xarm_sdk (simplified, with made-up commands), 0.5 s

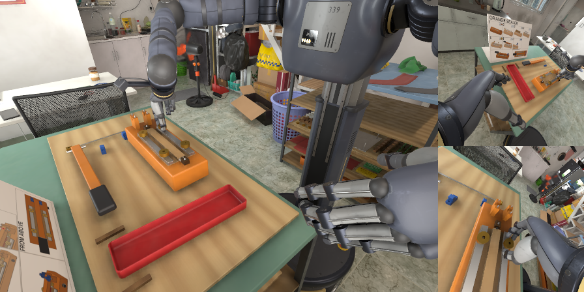R 496 -272 99, 0 0 -100, -30 -95 0, 29, tips 15 25 124, 23 68 126, 7 69 125, -10 40 66, -22 39 60. L 518 298 255, -36 -74 -57, -93 31 18, 96, tips 15 12 123, 21 -106 124, 4 -106 125, -13 -107 122, -28 -104 102. Base. Camera 766 371 441, -51 -67 -54, -78 63 -3
right.set_servo_cartesian([496.5, -272.0, 98.9, -180.0, 0.0, -17.7])
right.set_gripper_position(255)
right.move_thumb(15.4, 24.7, 124.5)
right.move_index(23.5, 68.5, 125.8)
right.move_middle(6.6, 68.6, 125.3)
right.move_ring(-9.9, 40.5, 66.1)
right.move_little(-21.7, 39.4, 59.5)
left.set_servo_cartesian([518.0, 297.8, 255.1, 162.1, -53.4, -93.8])
left.set_gripper_position(850)
left.move_thumb(15.0, 12.0, 123.1)
left.move_index(21.1, -105.7, 124.2)
left.move_middle(4.0, -106.2, 125.3)
left.move_ring(-12.5, -106.9, 121.5)
left.move_little(-28.1, -104.4, 102.2)
base.move(0.0, 0.0, 0.0)

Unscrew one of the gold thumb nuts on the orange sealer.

right.set_servo_cartesian([495.8, -272.1, 100.0, -180.0, -0.1, -20.6])
right.set_gripper_position(189)
right.move_thumb(15.4, 29.8, 124.5)
right.move_index(23.5, 61.5, 125.8)
right.move_middle(6.6, 63.6, 125.3)
right.move_ring(-10.0, 40.5, 65.9)
right.move_little(-21.5, 39.4, 59.6)
left.set_servo_cartesian([517.4, 297.5, 255.3, 162.2, -53.4, -93.8])
